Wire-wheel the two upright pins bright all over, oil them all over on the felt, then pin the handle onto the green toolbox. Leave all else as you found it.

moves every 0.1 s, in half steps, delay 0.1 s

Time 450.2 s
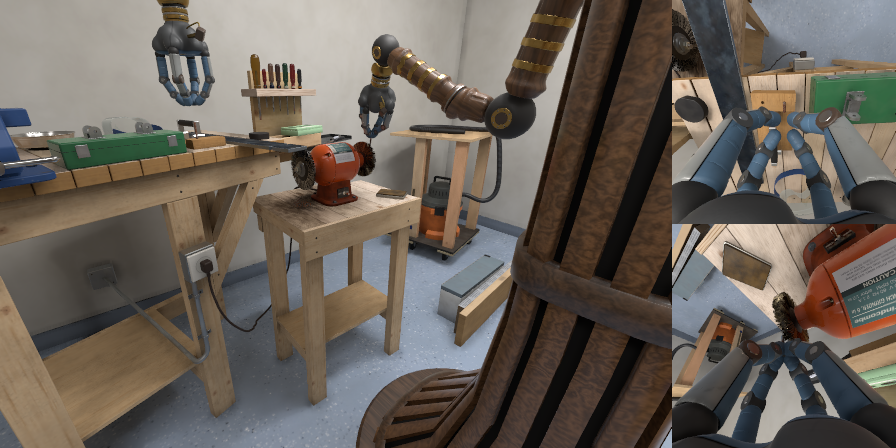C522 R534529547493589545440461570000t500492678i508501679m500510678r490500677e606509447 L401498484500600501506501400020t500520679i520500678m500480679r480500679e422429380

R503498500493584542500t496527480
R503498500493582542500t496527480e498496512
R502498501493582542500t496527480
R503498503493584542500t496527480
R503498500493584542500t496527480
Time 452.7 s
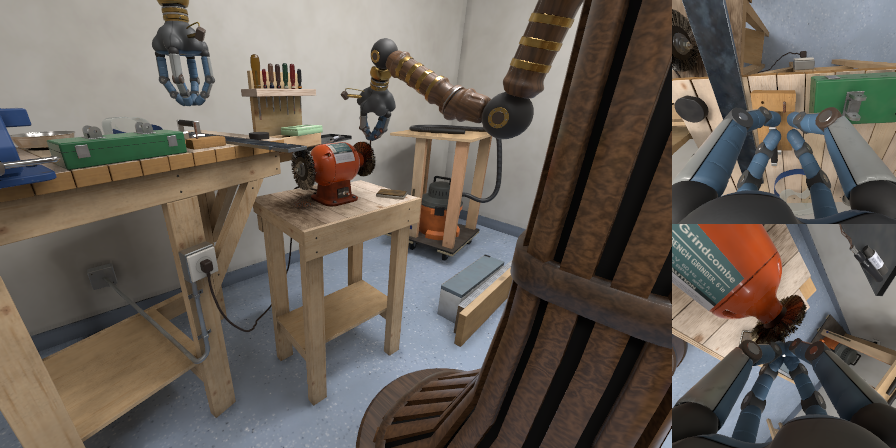C522 R534531549494589544569471567000t500492678i508501679m499510678r490500677e604509447 L401498484500600501506501400020t500520679i520500678m500480679r480500679e422429380

R503500497505416460500t496527480
R504500498505416460500t496527480
R503498497505416460500t496527480
R503498500508418460500t496527480
R501500498508418460500t496527480
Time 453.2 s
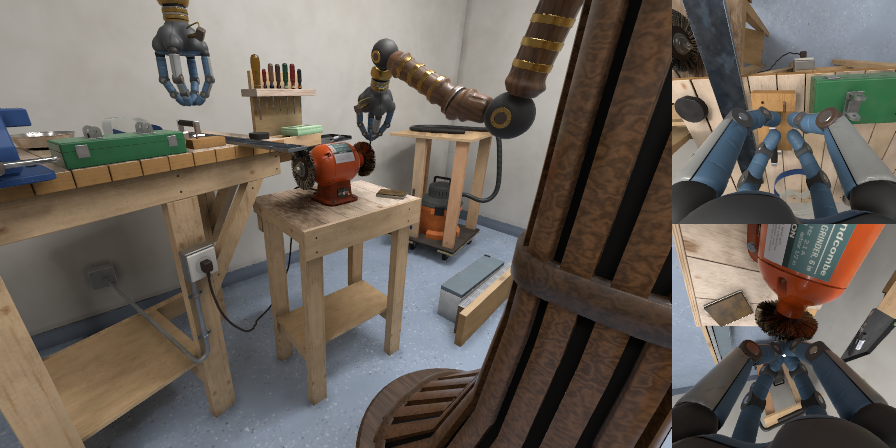C522 R534531548493589544485455588000t500492678i508501679m499510678r490500677e606509447 L401498484500600501506501400020t500520679i520500678m500480679r480500679e422429380

R504500498507418458500t496527480
R504498498507416458500t495527480
R504498498507416458500t495527480
R503500500507416458500t495527480
R503500500507416458500t495527480
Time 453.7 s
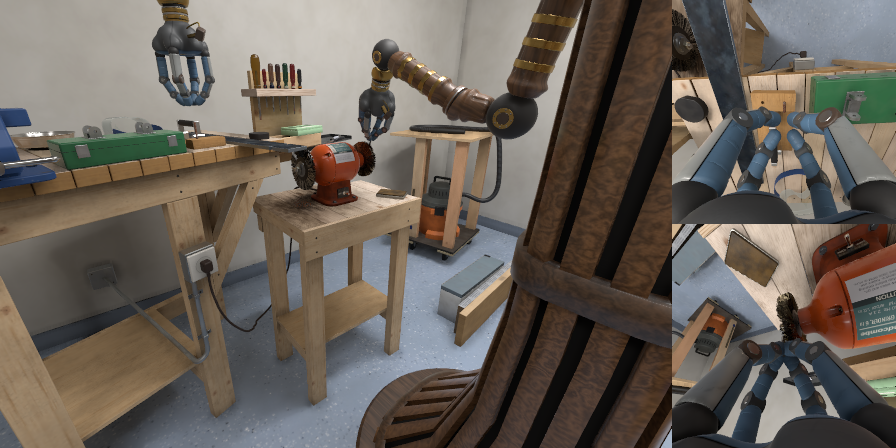C522 R535532548493589545413472541000t500492678i508501679m499510678r490500677e607509447 L401498484500600501506501400020t500520679i520500678m500480679r480500679e422429380

R503498500507418458500t495527480
R503498500507418458500t495527480
R503498500507416458500t495527480
R503498500505416460500t495527480e507498516
R503498500505416460500t495527480
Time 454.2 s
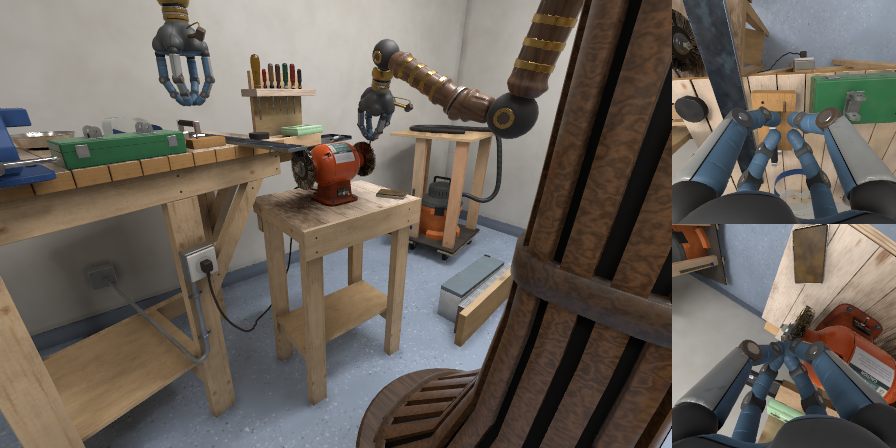C522 R535532548493589545408511463000t500492678i508501679m499510678r490500677e608509448 L401498484500600501506501400020t500520679i520500678m500480679r480500679e422429380

R504498501507416458500t495527480r541507465
R503498500507416458500t495527480
R501498498507416458500t495527480
R501498498507416458500t495527480
R502498501507416458500t495527480r541507464
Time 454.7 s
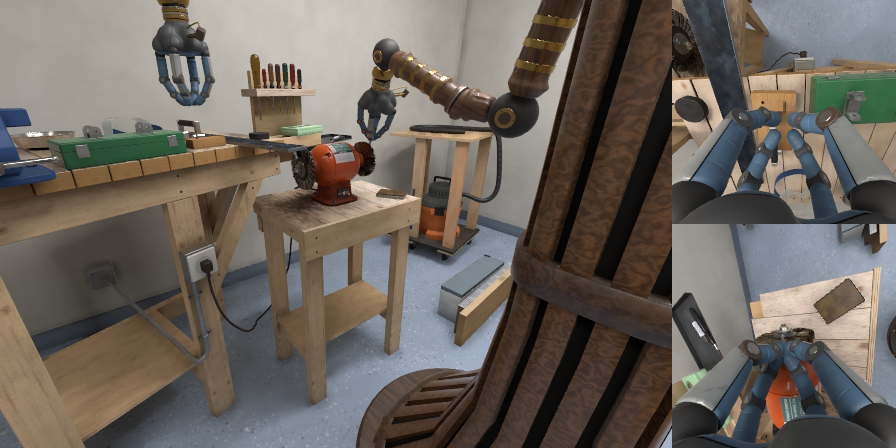C522 R535531549493589544474541413000t500492678i508501679m499510678r490500677e610509450 L401498484500600501506501400020t500520679i520500678m500480679r480500679e422429380

R500498500505416460500t495527480
R501500498504432467500t495527480i469501477
R501500498503466484500t495527480
Rt495527480
Rt495526481i471502479m495454457r539507466
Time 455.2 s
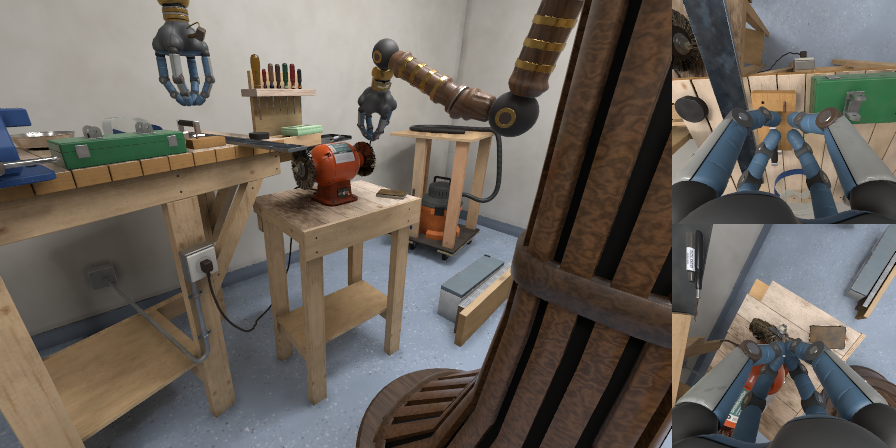C522 R535532549494590544535543417000t500492678i508501679m499510678r490500677e611508452 L401498484500600501506501400020t500520679i520500678m500480679r480500679e422429380

R501498498t495526481r540507466
Rt495527480i469502477m495453455r542507463
Rt495527480r542507462
Rt495527480r542507463
Rt495527480r541507464
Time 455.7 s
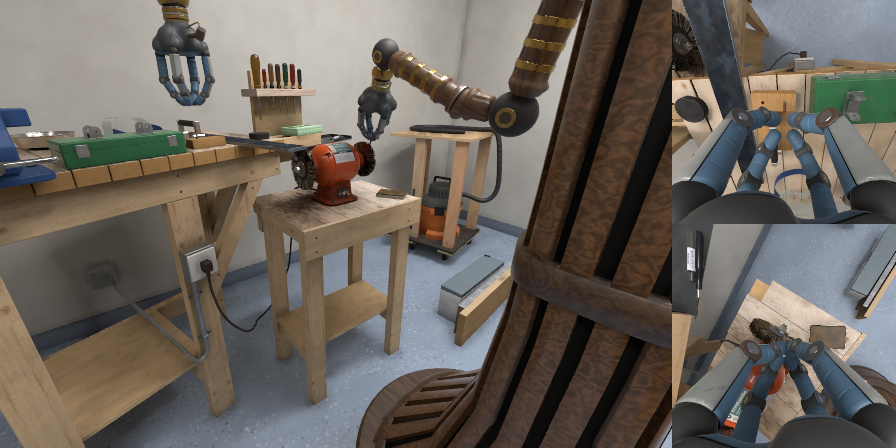C522 R535531549493590544535543417000t500492678i508501679m499510678r490500677e611508452 L401498484500600501506501400020t500520679i520500678m500480679r480500679e422429380

Rt495527479
Rt495527480
Rt495527480
Rt495527480
Rt495527480
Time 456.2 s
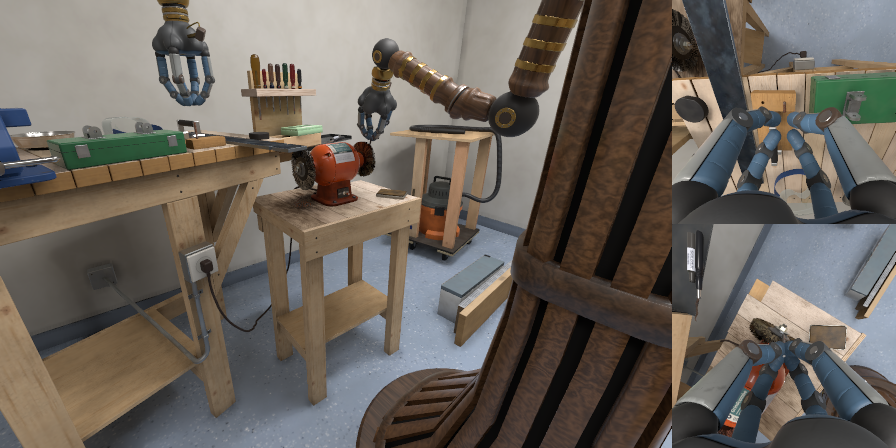C522 R535531549493590544535543417000t500492678i508501679m499510678r490500677e611508452 L401498484500600501506501400020t500520679i520500678m500480679r480500679e422429380

Rt495527480
Rt495527480
Rt495527480
Rt495527480
Rt495527480
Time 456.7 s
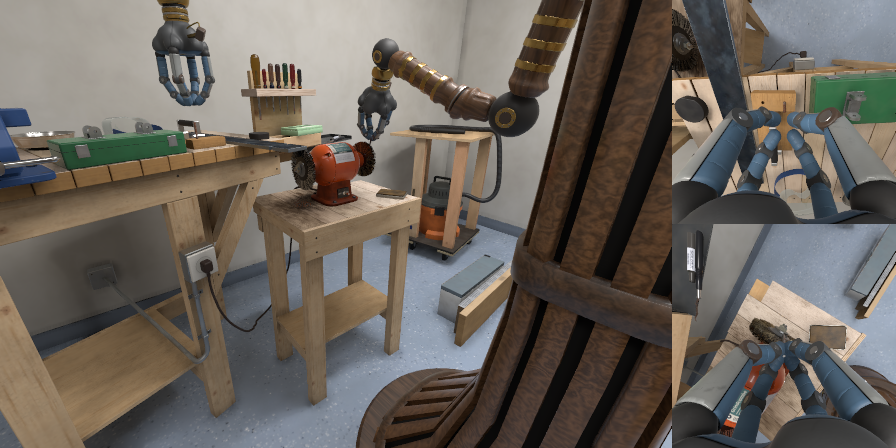C522 R535531549493590544535543417000t500492678i508501679m499510678r490500677e611508452 L401498484500600501506501400020t500520679i520500678m500480679r480500679e422429380

Rt495527480
Rt495527480
Rt495527480
Rt495527480
Rt495527480
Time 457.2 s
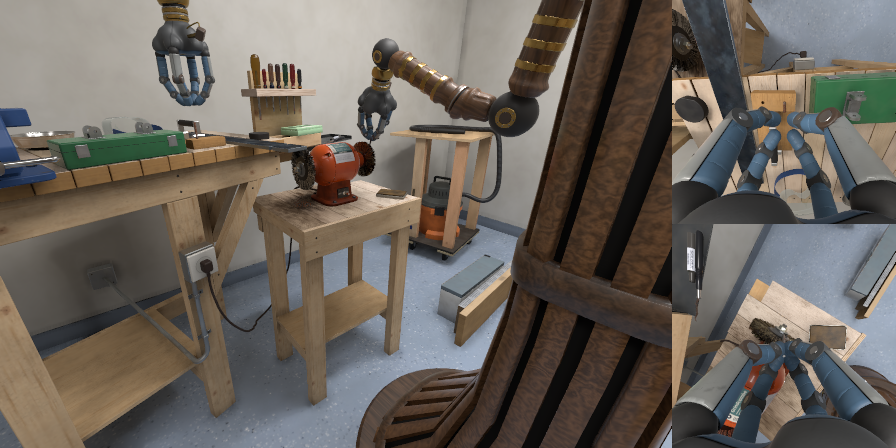C522 R535531549493590544535543417000t500492678i508501679m499510678r490500677e611508452 L401498484500600501506501400020t500520679i520500678m500480679r480500679e422429380

Rt495527480
Rt495527480
Rt495527480
Rt495527480
Rt495527480
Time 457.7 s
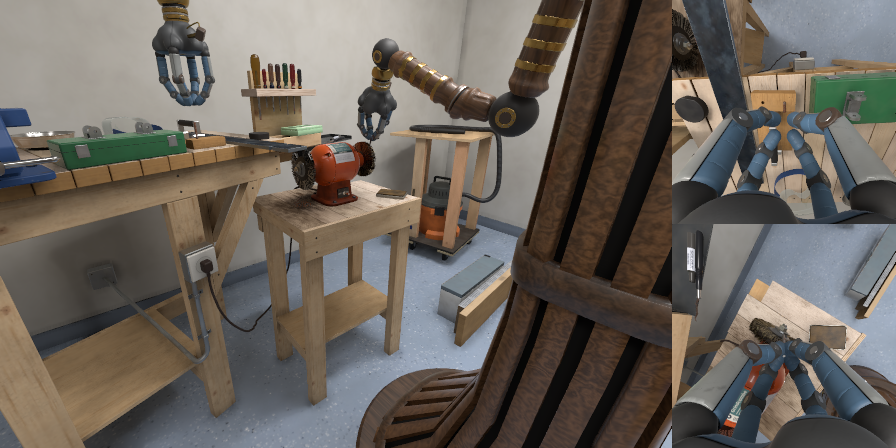C522 R535531549493590544535543417000t500492678i508501679m499510678r490500677e611508452 L401498484500600501506501400020t500520679i520500678m500480679r480500679e422429380

R501498498t495527480
R502490494t495527480
R503480490t495527480
R503476487t495527480
R503478487499506504500t495527480
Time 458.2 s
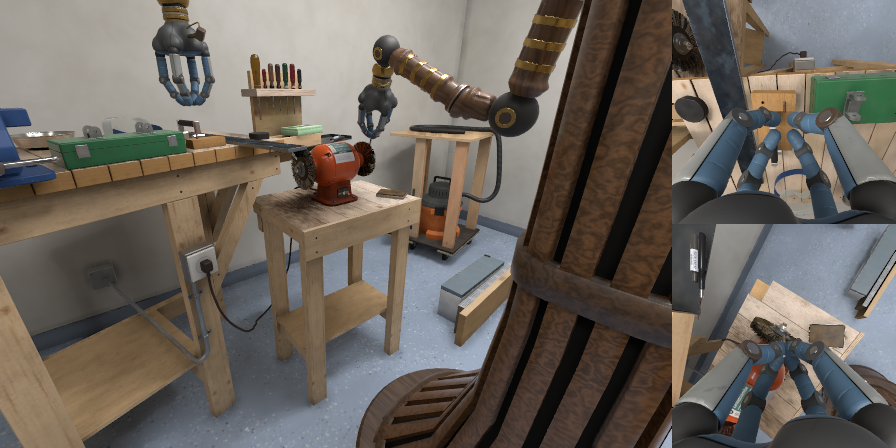C522 R535529548493589544535544417000t500492678i508501679m499510678r490500677e611508452 L401498484500600501506501400020t500520679i520500678m500480679r480500679e422429380

R504488493497536519500t495527480
R503496497494568535500t495527480
R500500497493580542500t495527480m495452454
R501500498493584542500t495527480
R503498497493584542500t495527480
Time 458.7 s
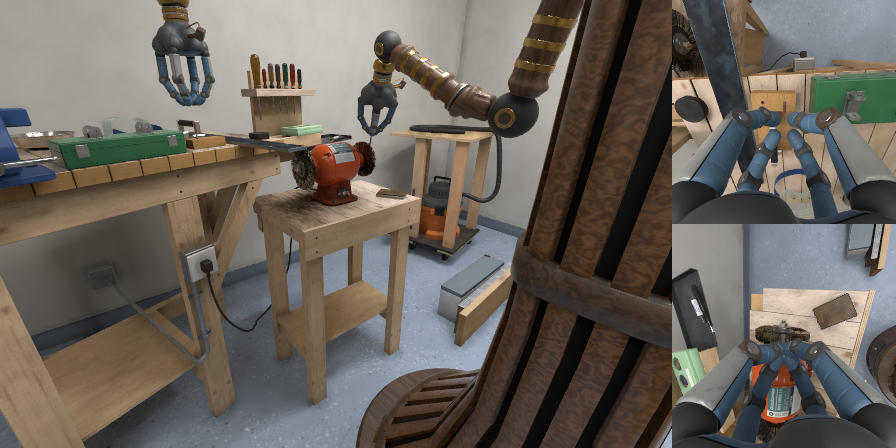C522 R535527546493589544478542412000t500492678i508501679m499510678r490500677e610508450 L401498484500600501506501400020t500520679i520500678m500480679r480500679e422429380

R501498498493584542500t495527480
R501500498493584542500t495527480r540507465
R500500497493584542500t495527480
R500500497493582542500t495527480
R501498498493582542500t495527480
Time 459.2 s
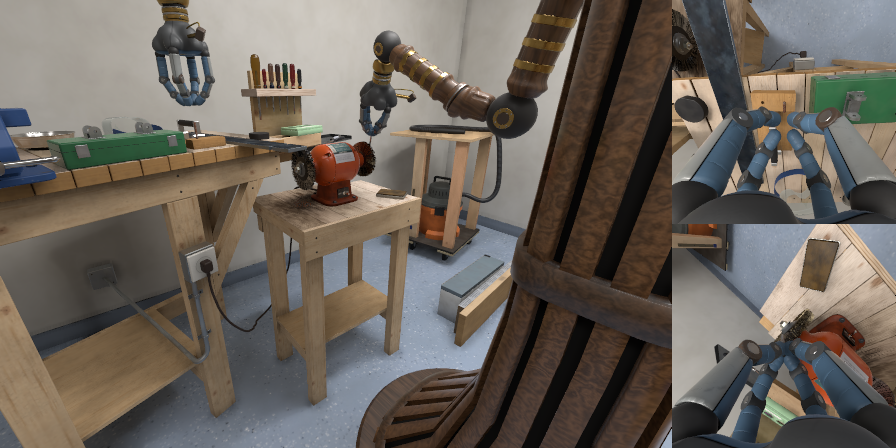C522 R535527546493589544409513460000t500492678i508501679m499510678r490500677e608509449 L401498484500600501506501400020t500520679i520500678m500480679r480500679e422429380

R501498498493584542500t495527480i470501478
R501500498493584542500t495527480
R501500498493582542500t495527480e499498507
R500498500493582542500t495527480
R502498501493584542500t495527480
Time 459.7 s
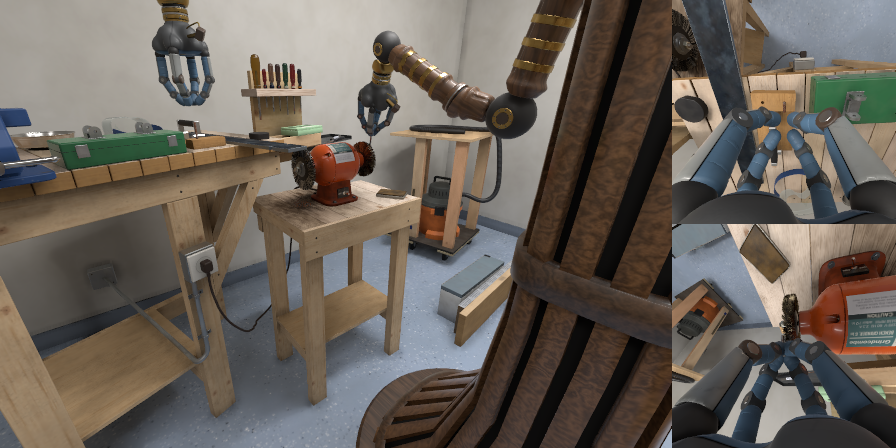C522 R535527546493589545411474538000t500492678i508501679m499510678r490500677e607509448 L401498484500600501506501400020t500520679i520500678m500480679r480500679e422429380

R501498498493584542500t495527480r541507464
R501498498493584542500t495527480
R502498501493584542500t495526480r540507465
R502498501493584542500t495526480
R503498500495584543500t495526480
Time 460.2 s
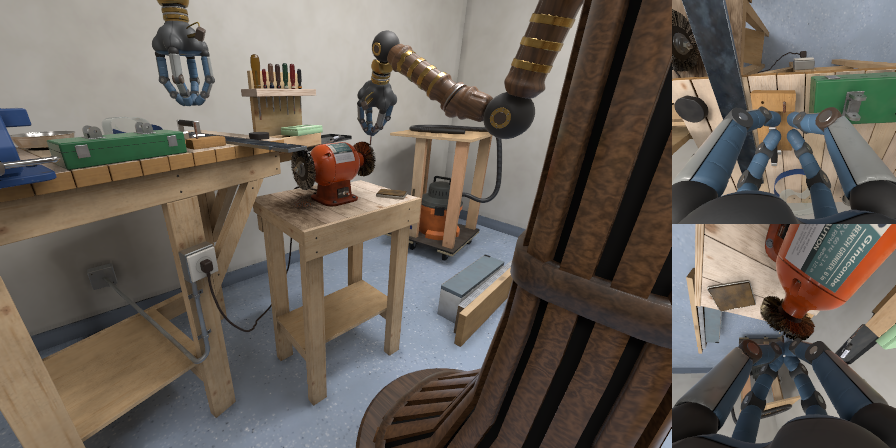C522 R534527546494589544490455589000t500492678i508501679m499510678r490500677e606509448 L401498484500600501506501400020t500520679i520500678m500480679r480500679e422429380

R503498500495584543500t495527480
R503498500493582542500t495527481i470502478
R502498501493584542500t495526481
R502498501493584542500t495526481
R504498501493584542500t495527480
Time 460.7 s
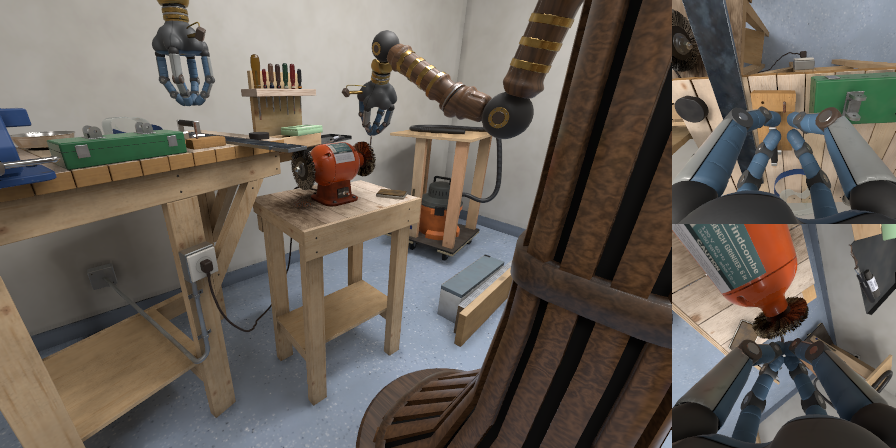C522 R534527546494589544566470569000t500492678i508501679m499510678r490500677e605509447 L401498484500600501506501400020t500520679i520500678m500480679r480500679e422429380

R503498500493584542500t495527480
R503498500495582543500t495527480
R504498498495582543500t495527480
R504498498493584542500t495527480
R503498500493584542500t495527480r541507464
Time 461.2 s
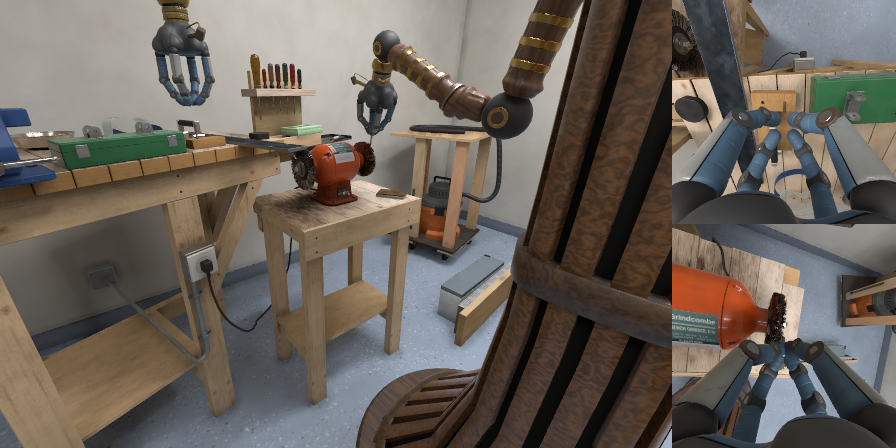C522 R535527547493590544600509498000t500492678i508501679m499510678r490500677e604509446 L401498484500600501506501400020t500520679i520500678m500480679r480500679e422429380

R502502501494572537500t495527480
R500514506497540521500t495527480
R501520508t495527480
Rt495527480
Rt495527480
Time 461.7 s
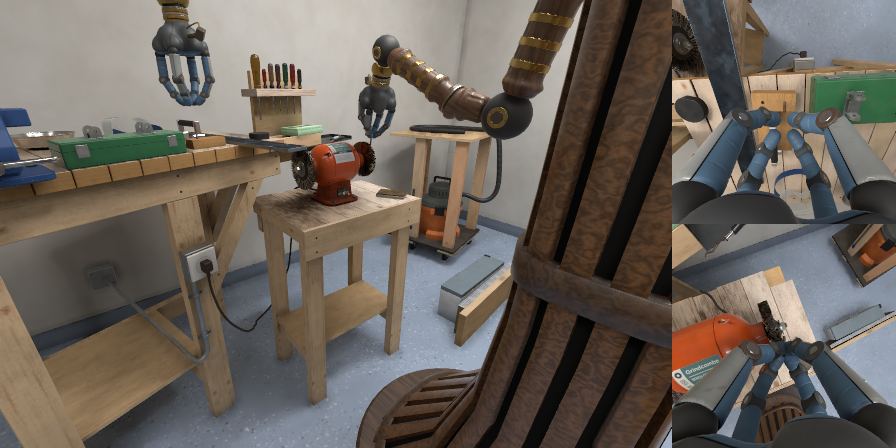C522 R535530548493590544586528457000t500492678i508501679m499510678r490500677e603509446 L401498484500600501506501400020t500520679i520500678m500480679r480500679e422429380

R501498498t495527480m496453454
Rt495524483i474502482m495455459r538507468
Rt495527480i470502478m496453454r541507464
R500504503t495525482i472502480m495454457r541507465
R499514507t495520487i479502487m494460466r535508473
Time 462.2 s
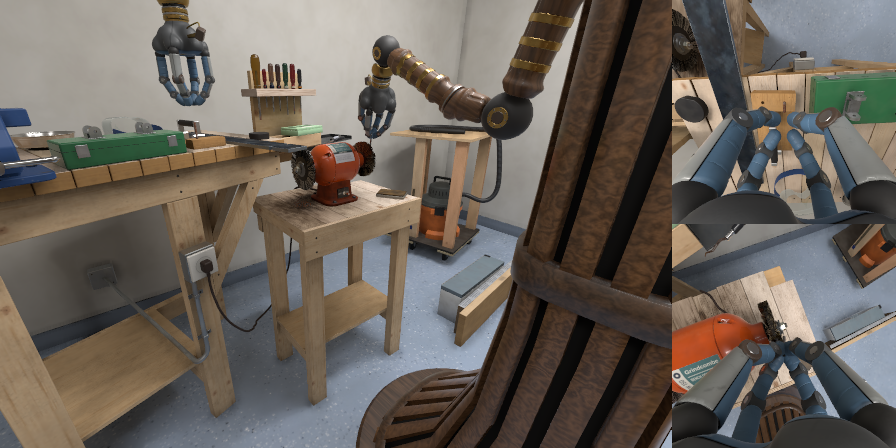C522 R535530548493589544586528457000t500492678i508501679m500510678r490500677e603509445 L401498484500600501506501400020t500520679i520500678m500480679r480500679e422429380

R501518508501484493500t496520487r533508474
R500510503504450477500t496523484i475502483m495457462r540507466
R500500500507426464500t495527480i468502476m495452452r545506457
R501498498507418458500t495528480m495453454e504498514
R500498497507416458500t495528480m495453455r542506463
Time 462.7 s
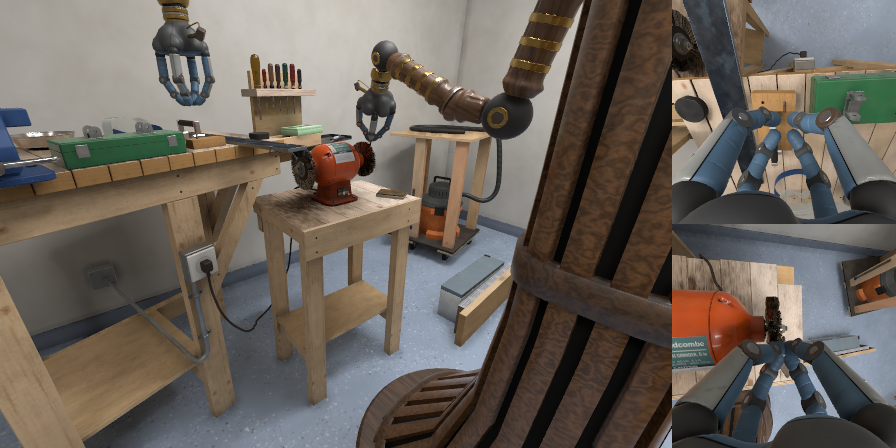C522 R534533550494589544600509497000t500492678i509501679m500510678r490500677e604509446 L401498484500600501506501400020t500520679i520500678m500480679r480500679e422429380

R501498498505416460500t495527480r540507466
R501500498505416460500t495527480
R501500498507416458500t495527480
R503500497507416458500t495527480r540506465
R503498497507416458500t495527480
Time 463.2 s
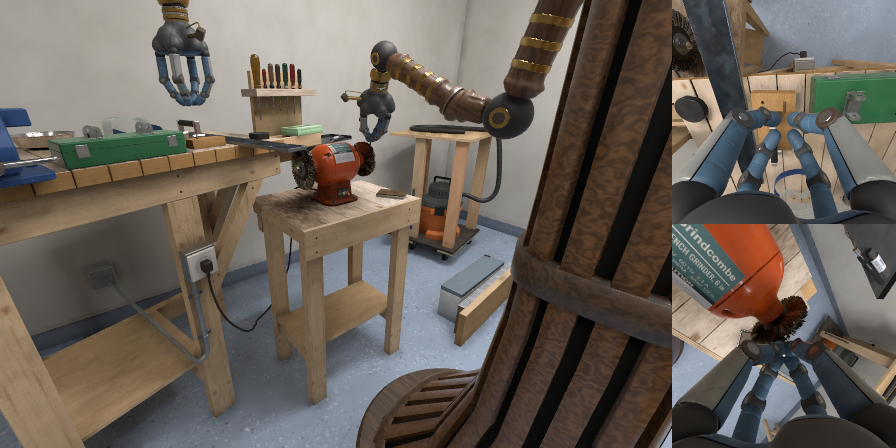C522 R534533549494589545566470569000t500492678i509501679m500510678r490500677e605509447 L401498484500600501506501400020t500520679i520500678m500480679r480500679e422429380

R501498498507416458500t495527480i468502476
R501500498507416458500t495527480
R504500498505416460500t495527480
R504498498505416460500t495527480
R504498498507418458500t495527480
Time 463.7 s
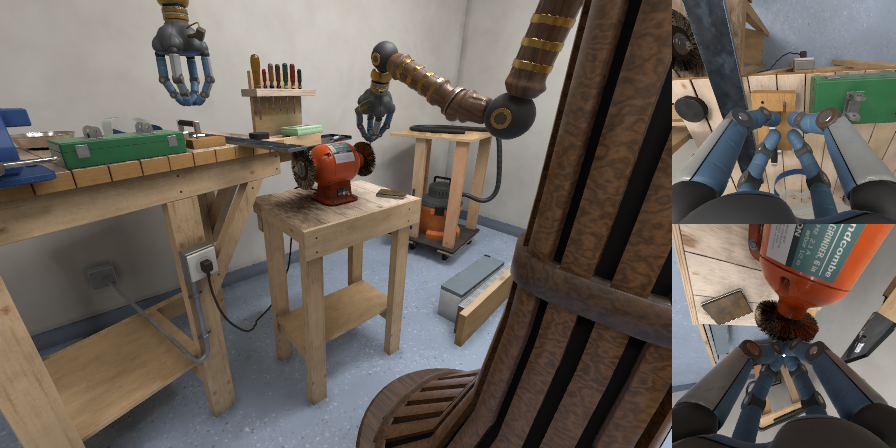C522 R534533549493589545482455587000t500492678i509501679m500510678r490500677e606509447 L401498484500600501506501400020t500520679i520500678m500480679r480500679e422429380

R504500498507418458500t495527480
R503500500507418458500t495527480
R503498500507418458500t495527480
R504498498507416458500t495527480
R504500498507416458500t495527480
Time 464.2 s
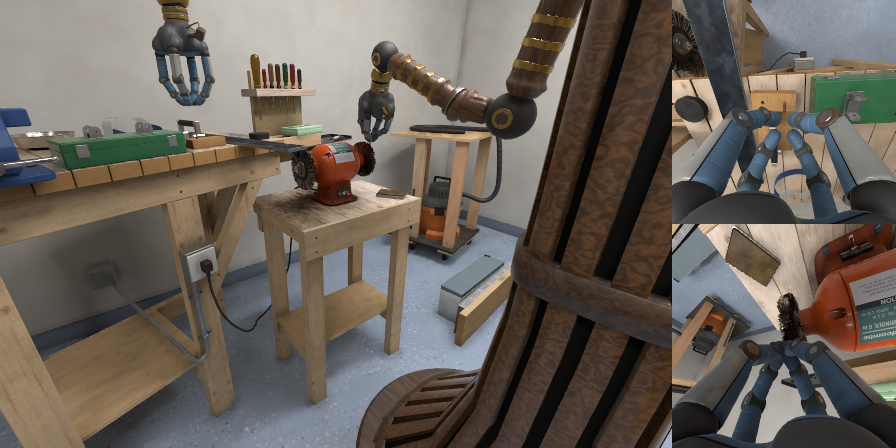C522 R535533549493589545412474539000t500492678i509501679m500510678r490500677e607509447 L401498484500600501506501400020t500520679i520500678m500480679r480500679e422429380

R503500500507416458500t495527480
R503498500505416460500t495527480e507496516
R503498500505416460500t495527479
R503498500507416458500t495527479
R501500498507416458500t495527480
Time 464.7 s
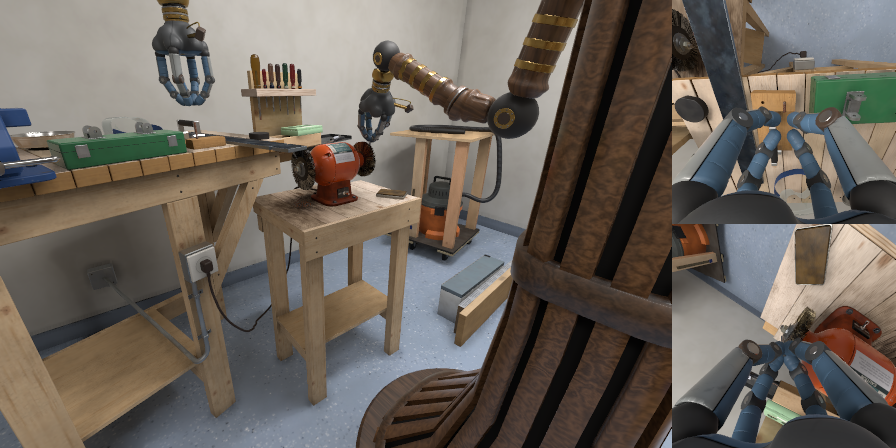C522 R535533549493589544409512460000t500492678i509501679m499510678r490500677e609509449 L401498484500600501506501400020t500520679i520500678m500480679r480500679e422429380

R503498500507418458500t495527480
R502498501507416458500t495527480
R502498501505416460500t495527480
R500498500507416461500t495527480r541506464
R500498500508416460500t495527480
